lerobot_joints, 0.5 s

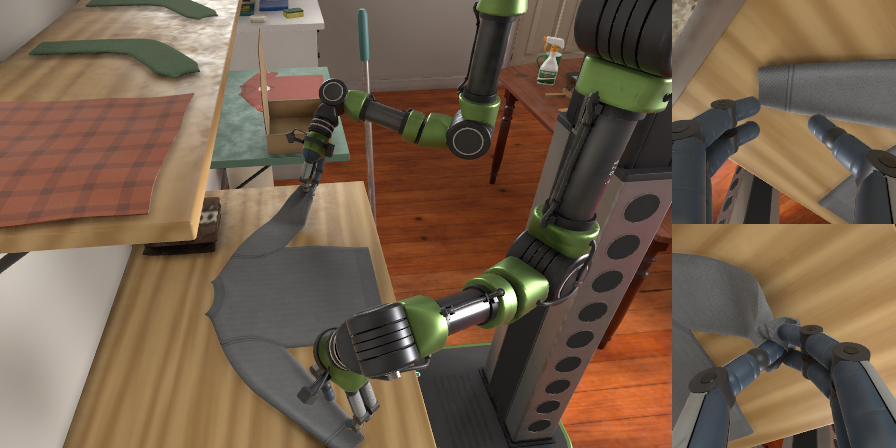R joints 26 -6 108 49 -91 93, 468 -295 84, 22 7 -97, -44 -89 -16, 0, tips 0 -8 145, 12 4 147, -12 4 146. L joints 28 -1 106 39 -96 108, 453 343 88, -1 0 -100, 62 -78 -1, 40, tips 0 29 146, 12 -28 147, -12 -28 147. Torso joints 709. Base. Camera 503 767 784, -8 -78 -61, -99 11 -1
{"right_j1.pos": 26.3, "right_j2.pos": -5.7, "right_j3.pos": 108.3, "right_j4.pos": 49.0, "right_j5.pos": -91.0, "right_j6.pos": 93.3, "right_grip.pos": 0, "right_thumb_x.pos": 0.0, "right_thumb_y.pos": -7.9, "right_thumb_z.pos": 145.3, "right_index_x.pos": 11.5, "right_index_y.pos": 3.7, "right_index_z.pos": 146.5, "right_middle_x.pos": -11.5, "right_middle_y.pos": 3.9, "right_middle_z.pos": 146.2, "left_j1.pos": 28.3, "left_j2.pos": -0.7, "left_j3.pos": 106.5, "left_j4.pos": 39.2, "left_j5.pos": -95.7, "left_j6.pos": 108.0, "left_grip.pos": 32, "left_thumb_x.pos": 0.0, "left_thumb_y.pos": 29.2, "left_thumb_z.pos": 145.7, "left_index_x.pos": 11.5, "left_index_y.pos": -27.7, "left_index_z.pos": 146.7, "left_middle_x.pos": -11.5, "left_middle_y.pos": -27.7, "left_middle_z.pos": 146.7, "t1.pos": 709.0, "forward.pos": 0.0, "left.pos": 0.0, "turn_left.pos": 0.0}

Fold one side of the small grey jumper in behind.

{"right_j1.pos": 21.5, "right_j2.pos": -11.1, "right_j3.pos": 117.5, "right_j4.pos": 51.0, "right_j5.pos": -92.6, "right_j6.pos": 83.4, "right_grip.pos": 0, "right_thumb_x.pos": 0.0, "right_thumb_y.pos": 22.4, "right_thumb_z.pos": 125.2, "right_index_x.pos": 11.5, "right_index_y.pos": -20.6, "right_index_z.pos": 132.2, "right_middle_x.pos": -11.5, "right_middle_y.pos": -20.0, "right_middle_z.pos": 132.1, "left_j1.pos": 28.3, "left_j2.pos": -0.7, "left_j3.pos": 106.5, "left_j4.pos": 39.1, "left_j5.pos": -95.7, "left_j6.pos": 108.0, "left_grip.pos": 32, "left_thumb_x.pos": 0.0, "left_thumb_y.pos": 29.3, "left_thumb_z.pos": 146.1, "left_index_x.pos": 11.5, "left_index_y.pos": -27.6, "left_index_z.pos": 146.9, "left_middle_x.pos": -11.5, "left_middle_y.pos": -27.6, "left_middle_z.pos": 146.9, "t1.pos": 709.0, "forward.pos": 0.0, "left.pos": 0.0, "turn_left.pos": 0.0}
